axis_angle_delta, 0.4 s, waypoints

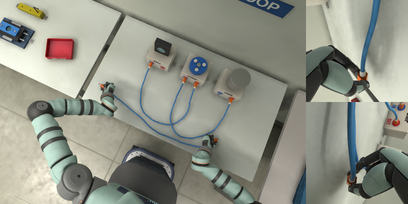R 436 -237 26, 35 -66 -67, 81 57 -14, 0, tips 6 29 104, 21 48 106, 5 37 56. L 455 411 34, 6 76 -65, -97 20 14, 4, tips 13 -27 104, 13 -51 106, 6 -37 57. Base. Camera 288 47 1214, 17 7 -98, 41 -91 0

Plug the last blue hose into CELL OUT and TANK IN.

right position: 1.8 0.5 4.6; rotation: -0.01 0.01 1.00 8.4; gripper: 0.0; thumb: 0.6 0.8 -0.1; index: -0.6 -0.8 -0.4; middle: 0.0 0.1 -0.4
left position: 2.1 -2.4 4.6; rotation: 0.00 0.01 -1.00 14.0; gripper: 0.0; thumb: 0.0 -0.8 -0.3; index: 0.2 0.8 -0.2; middle: 0.0 0.0 -0.3
base: 0.0 0.0 0.0
